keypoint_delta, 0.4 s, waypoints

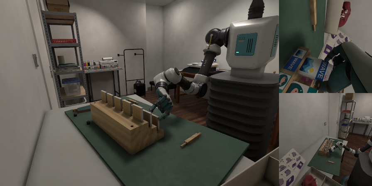R 61 282 587, -65 54 -54, 64 0 -77, 34, tips 15 13 124, 15 79 125, 6 45 62, -10 43 55, -22 42 51. Base. Camera 387, -1 29 96, 100 4 0

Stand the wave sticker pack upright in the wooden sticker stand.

R501505501511500488491500511t501516498i502487499m500500500r500500500l501499500 B500500500
